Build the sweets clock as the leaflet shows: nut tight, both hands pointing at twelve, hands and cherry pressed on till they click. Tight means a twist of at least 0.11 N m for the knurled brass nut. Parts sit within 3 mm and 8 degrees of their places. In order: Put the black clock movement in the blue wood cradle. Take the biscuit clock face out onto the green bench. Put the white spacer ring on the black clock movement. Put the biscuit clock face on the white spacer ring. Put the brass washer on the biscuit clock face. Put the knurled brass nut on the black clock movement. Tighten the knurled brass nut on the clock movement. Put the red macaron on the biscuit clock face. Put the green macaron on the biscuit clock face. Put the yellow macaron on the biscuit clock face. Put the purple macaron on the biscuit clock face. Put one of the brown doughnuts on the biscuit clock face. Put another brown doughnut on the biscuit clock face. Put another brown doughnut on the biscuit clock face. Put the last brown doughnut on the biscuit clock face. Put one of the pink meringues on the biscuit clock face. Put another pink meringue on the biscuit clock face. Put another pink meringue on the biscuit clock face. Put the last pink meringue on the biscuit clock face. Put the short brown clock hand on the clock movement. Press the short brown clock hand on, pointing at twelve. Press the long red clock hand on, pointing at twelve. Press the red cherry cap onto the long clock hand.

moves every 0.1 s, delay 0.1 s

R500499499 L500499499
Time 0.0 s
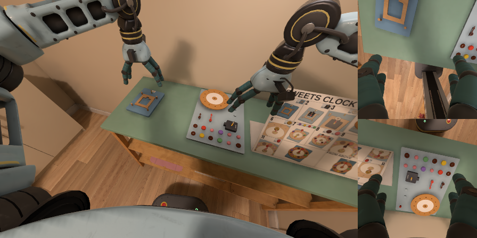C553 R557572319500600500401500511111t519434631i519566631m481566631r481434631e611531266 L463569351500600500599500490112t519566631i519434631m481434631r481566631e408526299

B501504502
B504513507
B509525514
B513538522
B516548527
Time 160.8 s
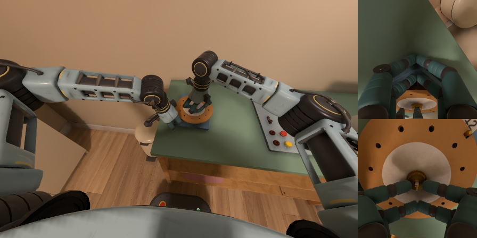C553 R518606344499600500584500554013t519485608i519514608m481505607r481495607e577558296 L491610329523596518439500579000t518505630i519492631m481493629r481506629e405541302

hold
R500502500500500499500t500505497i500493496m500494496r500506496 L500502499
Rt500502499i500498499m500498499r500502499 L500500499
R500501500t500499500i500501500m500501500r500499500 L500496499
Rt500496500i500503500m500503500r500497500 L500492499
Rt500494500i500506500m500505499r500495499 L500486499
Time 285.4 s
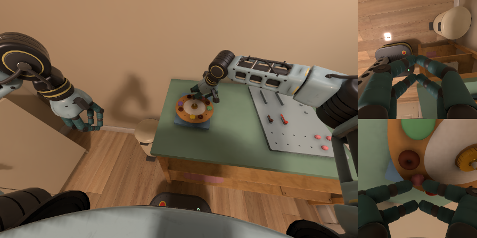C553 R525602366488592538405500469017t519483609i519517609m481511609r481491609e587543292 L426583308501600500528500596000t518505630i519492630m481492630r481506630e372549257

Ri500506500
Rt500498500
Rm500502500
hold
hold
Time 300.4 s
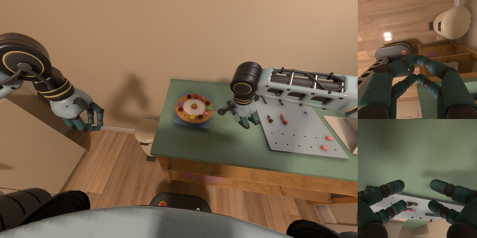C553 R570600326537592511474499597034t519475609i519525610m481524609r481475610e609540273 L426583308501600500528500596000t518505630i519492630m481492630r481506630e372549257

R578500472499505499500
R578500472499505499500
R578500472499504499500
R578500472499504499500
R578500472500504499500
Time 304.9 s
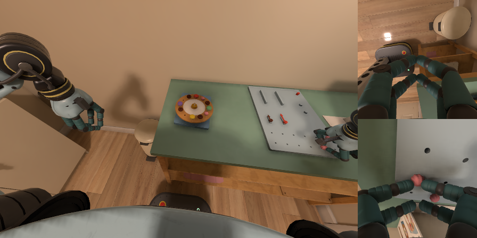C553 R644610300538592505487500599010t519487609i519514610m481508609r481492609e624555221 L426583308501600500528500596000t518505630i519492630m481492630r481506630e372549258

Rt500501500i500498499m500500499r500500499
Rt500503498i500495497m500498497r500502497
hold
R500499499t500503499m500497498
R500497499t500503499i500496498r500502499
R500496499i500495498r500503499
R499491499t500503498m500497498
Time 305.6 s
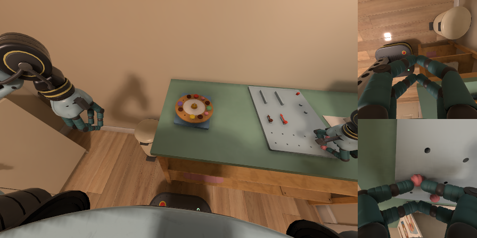C553 R645609300538592505487500599008t519488609i519512609m481506608r481493607e624555221 L426583308501600500528500596000t518505630i519492630m481492630r481506630e372549258

R499485499
R493474501500498500500
R482462505500496500500
R466459510500491500500
R451464515500484500500t500504497i500493495m500496497r500504497
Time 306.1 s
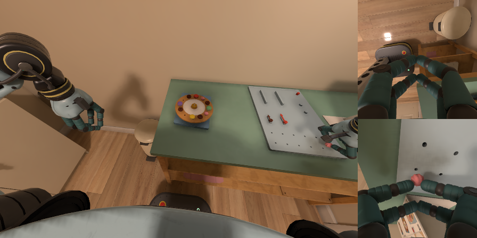C553 R641600301538592507484499599008t519488609i519512609m481506608r481494607e624554222 L426583308501600500528500596000t518505630i519492630m481492630r481506630e372549258

R440474519500477500500t500505497i500492495m500495497r500505497
R433484521500472500500i500491494m500494496r500506496
R430492521499469500500t500506496i500490493m500493495r500507495
R428497521499468500500t500507495i500489492m500492494
R428499521500467500500r500508494
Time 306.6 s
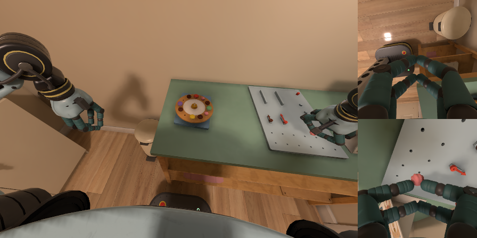C553 R616591310535592519452500588008t519488609i519512609m481506607r481495607e625551230 L426583308501600500528500596000t518505630i519492630m481492630r481506630e372549258

R428500521500467501500e497487533 Lt500498499
R428500521500467501500i500488491e496485536
R428500520500467501500e494482538
R427500520500467501500
R427500519500468501500
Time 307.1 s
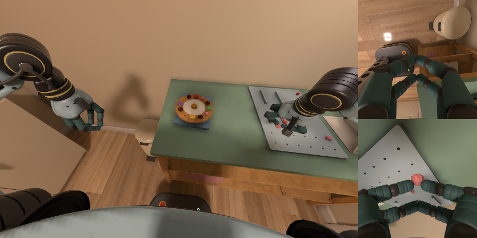C553 R587591319523592532418501557008t519488609i519512609m481506607r481495607e623545245 L426583308501600500528500596000t518505630i519492630m481492630r481506630e372549258

R427500519500468501500 Lr500496499
R427500518500467501500
R427500518500467502500e477485545
R427500517500467502500 Lm500504499
R427500517501467502500
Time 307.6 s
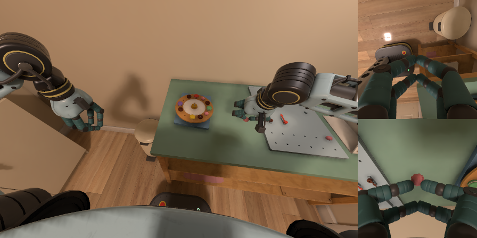C553 R560591326509592538402501520008t519488609i519512609m481506607r481495607e617539261 L426583308501600500528500596000t518505630i519492630m481492630r481505630e372549258

R427500516501467501500
R427500515501467501500
R426499515501467501500e461495540
R426500515501469501500e458497538
R427500515500472501500e454498536
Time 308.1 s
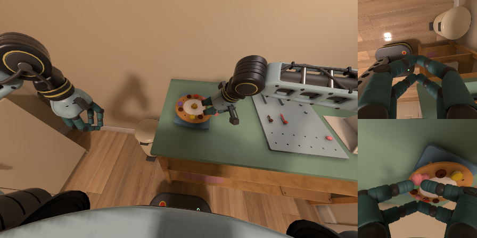C553 R530591333491592538403501474008t519488609i519512609m481506607r481495607e603536278 L426583308501600500528500596000t518505630i519492630m481492631r481505631e372549257

R433503514500478501500e454502532
R442509512501485502500e459506526 Lr500497498
R458513508501491502500
R474515504
R488513502
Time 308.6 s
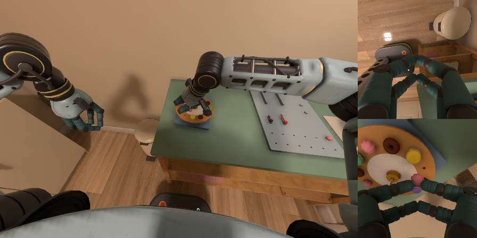C553 R503594339480592533415500447008t519488609i519512609m481506607r481495607e584537292 L426583308501600500528500596000t518505630i519492630m481493630r481506630e372549257

R496508500501499501500
R499504500t500505498i500491494m500495497r500504497
Rt500503499i500494496m500498499r500502499
hold
Rm500497498
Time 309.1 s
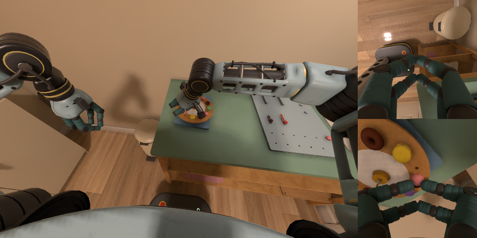C553 R501597340479592533416500446008t519488609i519512609m481506608r481494608e583538293 L426583308501600500528500596000t518505630i519492630m481493630r481506630e372549257

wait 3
R502499498
hold
hold
R501500499
hold
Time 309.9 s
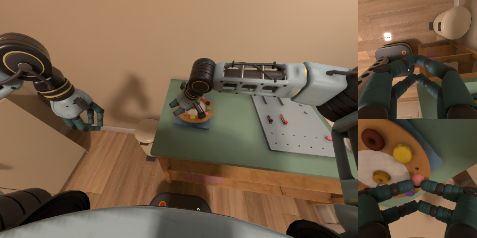C553 R501597340479592533416500446008t519488609i519512609m481506608r481494608e583538293 L426583308501600500528500596000t518505630i519492630m481493630r481506630e372549257

hold
R501503499
R501507499
R501509499
R501508499
R501507499
R500506499
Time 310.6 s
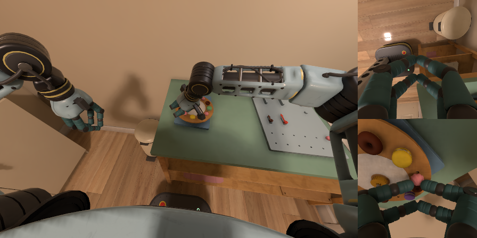C553 R501600340479592533416500446008t519488609i519512609m481506608r481494608e583540293 L426583308501600500528500596000t518505630i519492630m481493630r481506630e372549257

R500506499
R501505499
R501503499
hold
hold
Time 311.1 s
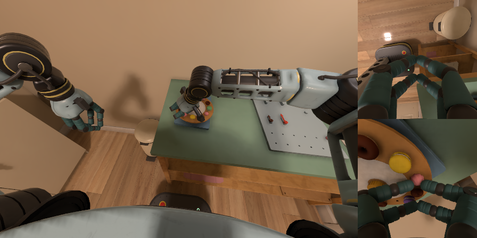C553 R501602340479592533416500446008t519488609i519512609m481506608r481494608e583541293 L426583308501600500528500596000t518505630i519492630m481493630r481506630e372549257

Rt500502499i500497498m500498499r500501499
Rt500500501i500500499m500500501r500500501
Rt500498500i500502500m500502500r500498500
Rt500495500i500505500m500504500r500496500
Rt500489499i500511500m500513499r500487499 Lm500503499
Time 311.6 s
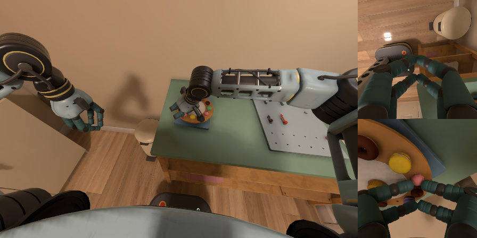C553 R501602340479592533416500446012t519486609i519514609m481508609r481492608e583541293 L426583308501600500528500596000t518505630i519492630m481493630r481506630e372549257

Rt500488500i500512500m500516500r500484500
Rt500492500i500508500m500513501r500487501
Rt500497500m500508501
hold
hold
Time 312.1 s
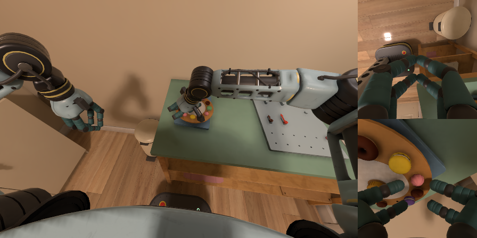C553 R501602340479592533416500446033t519475609i519525609m481524609r481476609e583541293 L426583308501600500528500596000t518505630i519492630m481493631r481506630e372549257

Rr500499500
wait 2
R501499499
R502494499
R503486499
R516481496500502500500
R538481493500505500500e529490483
R560486490500512500500e543491473
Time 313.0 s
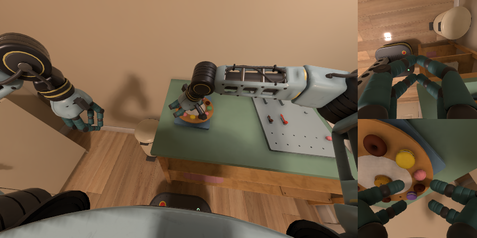C553 R504598339479592533415500447033t519475609i519525609m481525609r481476609e585540292 L426583308501600500528500596000t518505630i519492630m481493631r481506630e372549257

R575492489500521500500e551495465
R581496488499529500500e550498461
R583499487499534500500e545500459
R583500487499537499500
R583500487499538499500
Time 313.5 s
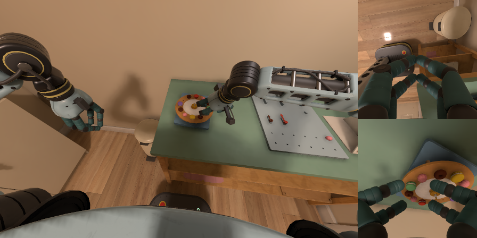C553 R537595335492592539401499483033t519475609i519525609m481525609r481476609e607538275 L426583308501600500528500596000t518505630i519492630m481493631r481506630e372549257

R584500486499539499500
R584500485499539499500
R584501484499540499500
R583501484499540499500
R583500483499540499500e517509459
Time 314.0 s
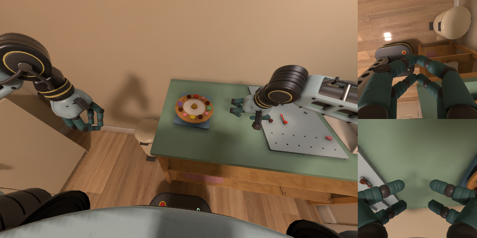C553 R568595330511592537405499532033t519475609i519525609m481525609r481476609e618541260 L426583308501600500528500596000t518505630i519492630m481493631r481506630e372549257

R583500482499540499500
R584500481500540499500
R583500481499540499500
R583500480499541499500
R583500480499541499500
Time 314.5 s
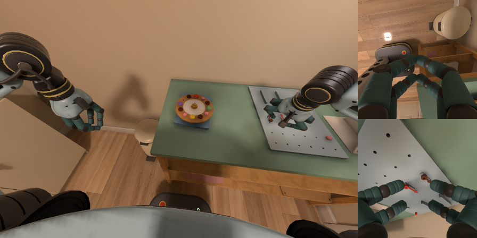C553 R603595323529593525436499577033t519475609i519525609m481525609r481476609e624546244 L426583308501600500528500596000t518505630i519492630m481493631r481506630e372549258

R583500479499541499500
R583500478499541499500
R583501478500540498500
R582502478500537498500
R575509480500530498500
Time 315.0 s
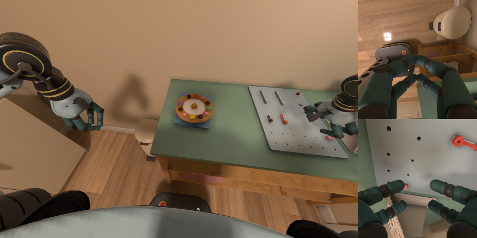C553 R636596315537593505488500599033t519475609i519525609m481525609r481476609e625549236 L426583308501600500528500596000t518505630i519492630m481493631r481506630e372549258

R562518484500521499500
R544524489500513499500
R526524493
R512518496
hold
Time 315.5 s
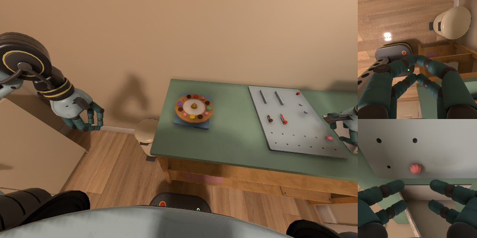C553 R657604309537593495513500599033t519475609i519525609m481525609r481476609e625550237 L426583308501600500527500596000t518505630i519492630m481493631r481506630e372549258

hold
R500501499500500499500
Lr500496499
hold
hold
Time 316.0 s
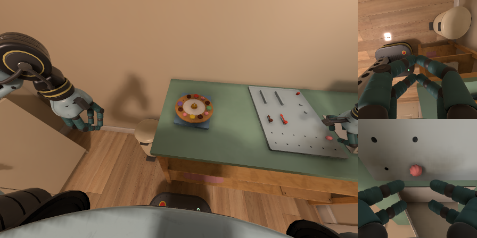C553 R658605309538592495513500599033t519475609i519525609m481525609r481476609e625551236 L426583308501600500528500596000t518505630i519492630m481492631r481505631e372549258

Lm500504498
R498499499
hold
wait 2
R498503499t500501500i500499500m500499500r500501500
R497507498t500503499i500496498m500496498r500504498
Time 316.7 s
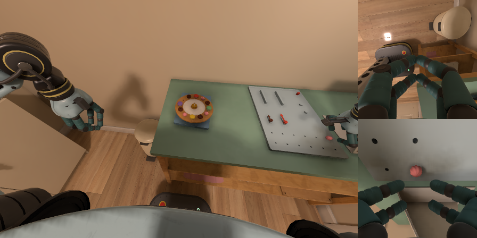C553 R657605309538592495513500599033t519475609i519525609m481525609r481476609e625551236 L426583308501600500528500596000t518505630i519492630m481493630r481506631e372549258

R497509498t500503500i500497500m500497500r500503500
R498509499t500503499i500495498m500496498r500505498 Lm500503498
R499507499t500500501i500500501m500500501r500500501
R499506499t500500501i500500501r500500501
Ri500501501m500501501r500499501
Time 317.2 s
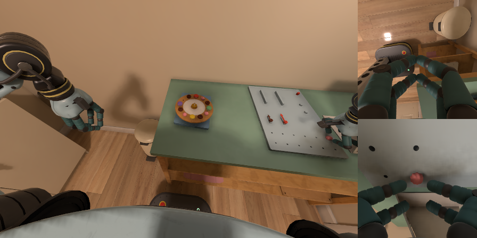C553 R657609309538592495513500599027t519478609i519521609m481522609r481479609e625551236 L426583308501600500528500596000t518505630i519492630m481492630r481505630e372549258

Rt500501500
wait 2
Rt500505500i500495500m500495500r500505500
hold
Rt500505500i500495500m500495500r500505500
Rt500505500i500495500m500495500r500505500
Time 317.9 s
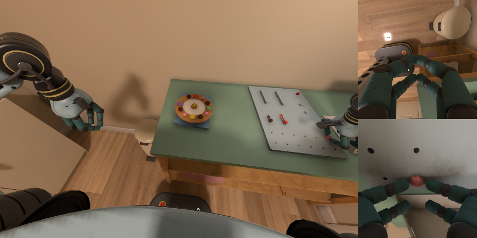C553 R657610309538592495513500599020t519482609i519518609m481519609r481482609e625551236 L426583308501600500528500596000t518505630i519492630m481492630r481505630e372549258

Rt500505500i500495500m500495500r500505500
Rt500505500i500495500m500495500r500505500
Rt500505500i500495500m500495500r500505500
Rt500500499i500501500m500495500r500505500
Rt500499499i500501499m500495500r500505500
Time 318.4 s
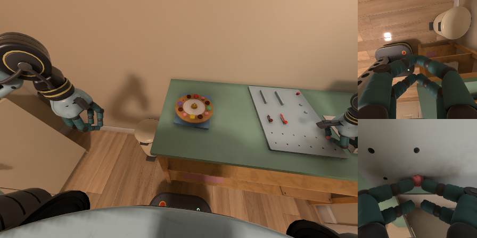C553 R657609309538592495513500599008t519488610i519513610m481511609r481489609e625551236 L426583308501600500528500596000t518505630i519492630m481492630r481505630e372549258

Rm500495500r500505500
Rt500501500i500499500m500499500r500501500
Rt500504498i500495497m500497497r500503497
Rr500502497
R500498499i500495497m500497497r500503497
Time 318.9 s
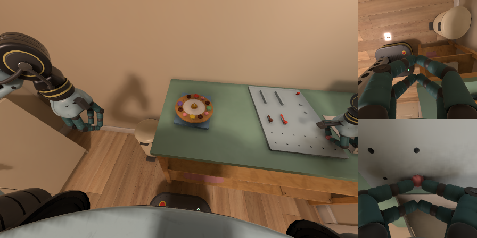C553 R657609309538592495513500599008t519488609i519513609m481507609r481494608e625551236 L426583308501600500528500596000t518505630i519492630m481492630r481505630e372549258

R500497499t500504498i500494497m500497498r500503498
R500496499m500496498
R499491499t500505497i500493496m500496497r500504497
R499484500
R493474502500499500500t500506496i500491494m500495496r500505496
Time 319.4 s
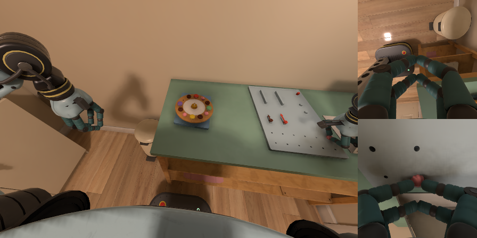C553 R657608309538592495513500599008t519488609i519513609m481506608r481494607e625551236 L426583308501600500528500596000t518505630i519492630m481492630r481505630e372549258

R482462506500497500500
R466458511500494500500i500490494m500494496r500506496
R450463517500490500500i500489493r500507496
R439474521500486499500t500507495i500489492m500493495r500507495
R433485524499482499500
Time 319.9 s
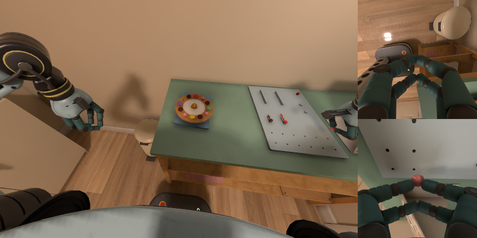C553 R648595312538592498507499600008t519488609i519513610m481506607r481495607e625549237 L426583308501600500528500596000t518505630i519492630m481492630r481505630e372549258

R431493525499479500500t500508494i500488491m500492494r500508494
R429497526499478501500e495492525
R428499526500477501500e493489528
R428499526500477501500
R428500526500477501500
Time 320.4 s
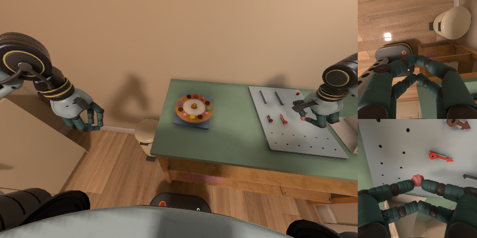C553 R617591324538592509476500597008t519488609i519513610m481506607r481495607e622545249 L426583308501600500528500596000t518505630i519492630m481492630r481505630e372549258

R428500526500477501500
R428501525500477501500
R428500525500477501500
R428500525500477501500e476491541
R428500525500477501500e472491542
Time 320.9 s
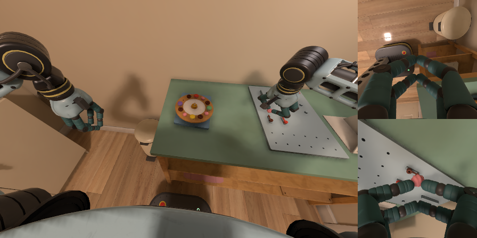C553 R588591335533592520447501585008t519488609i519513610m481506607r481495607e615542265 L426582308501600500528500596000t518505630i519492630m481492630r481505630e372549257

R428500524501477501500e469492541
R428500524501477501500e466494540
R428500524501477501500e462495539
R428500524501477501500
R427500524501477501500
